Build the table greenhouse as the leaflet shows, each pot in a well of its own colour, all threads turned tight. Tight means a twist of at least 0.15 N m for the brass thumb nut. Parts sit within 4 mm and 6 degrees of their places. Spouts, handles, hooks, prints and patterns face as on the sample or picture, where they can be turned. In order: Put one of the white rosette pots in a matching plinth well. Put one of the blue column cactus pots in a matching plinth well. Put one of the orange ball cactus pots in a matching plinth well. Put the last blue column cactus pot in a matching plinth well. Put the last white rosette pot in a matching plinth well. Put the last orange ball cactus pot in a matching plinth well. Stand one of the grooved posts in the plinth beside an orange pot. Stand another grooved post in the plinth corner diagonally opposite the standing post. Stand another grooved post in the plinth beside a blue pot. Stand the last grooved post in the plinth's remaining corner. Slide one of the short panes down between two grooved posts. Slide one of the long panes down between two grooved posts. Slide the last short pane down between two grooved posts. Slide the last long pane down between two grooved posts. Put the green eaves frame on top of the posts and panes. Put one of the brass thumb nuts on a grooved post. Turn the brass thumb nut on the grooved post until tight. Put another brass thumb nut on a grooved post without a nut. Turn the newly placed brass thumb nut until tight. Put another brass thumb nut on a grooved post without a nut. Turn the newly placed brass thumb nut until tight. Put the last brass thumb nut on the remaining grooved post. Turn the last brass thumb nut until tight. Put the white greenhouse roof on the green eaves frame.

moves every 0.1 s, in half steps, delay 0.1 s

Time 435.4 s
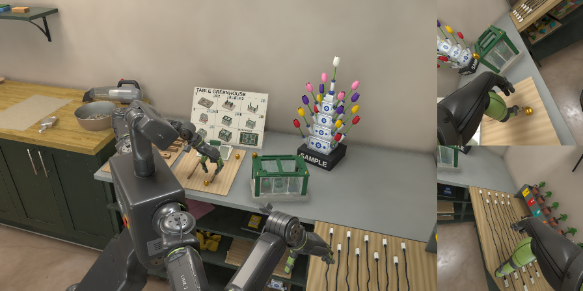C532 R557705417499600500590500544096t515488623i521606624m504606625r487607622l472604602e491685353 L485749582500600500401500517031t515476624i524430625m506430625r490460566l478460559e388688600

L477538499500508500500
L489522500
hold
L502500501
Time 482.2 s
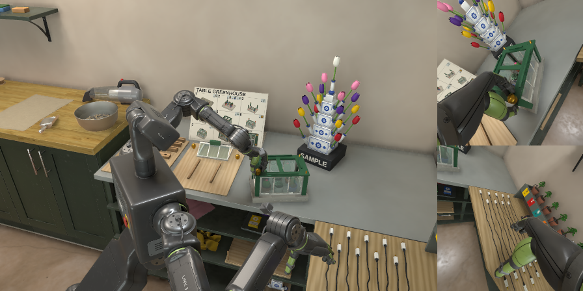C532 R558705417499600500590501545096t515488623i521606624m504606625r487607622l472604602e491685353 L538728558500600500443500418029t514475625i524432625m507431625r490460566l478461559e468662585

L496500500499388502500e574502429
L496500498498392504500e563488423
L498500499499422502500
L498496499500466500500
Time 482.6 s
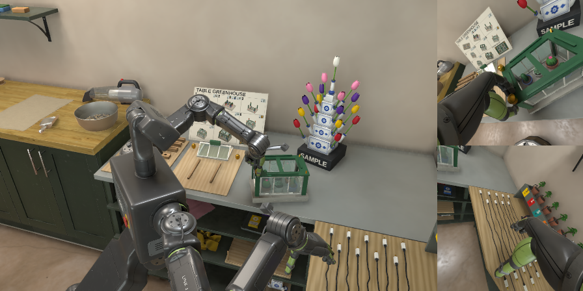C532 R558705417499600500590501545096t515488623i521606624m504606625r487607622l472604602e491685353 L538728558499600500518500402029t514475625i524432625m507431625r490460566l478461559e481661571

Le503496493
hold
hold
L499498502500506500500t501496500i499503500m500503500
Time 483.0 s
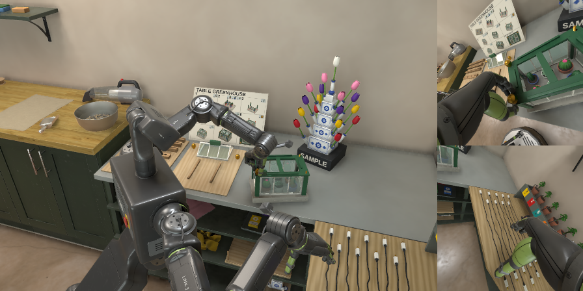C532 R558705417499600500590501545096t515488623i521606624m504606625r487607622l472604602e491685353 L538728558499600500526500403029t514475625i524432625m507431625r490460566l478461559e481661571

L500498504500518500500t501494500i499505500m500505500
L498498504501554498500t500494500i500505500m500505500
L497498501501590498500t500496499i500502499m500502499
L495498502500606500500t500496498r500499498l501500498e439484557
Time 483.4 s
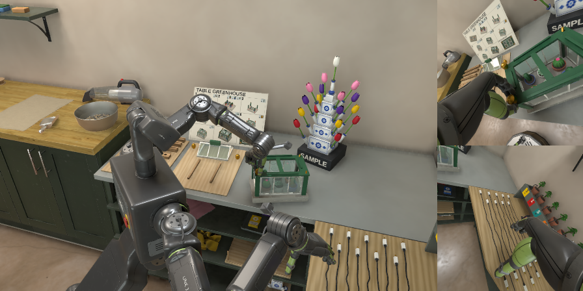C532 R558705417499600500590501545096t515488623i521606624m504606625r487607622l472604602e491685353 L538728558500600500498500400020t515471625i524437625m507436625r490460566l478461559e476659577

L495498502500608500500t500494498i500502499m500502499r500500497
L496498500500608500500t499495499i500502500r500500497l500500497e425502564
L498498499501608498500r500500497
L500498500501608498500l500499498e424520557
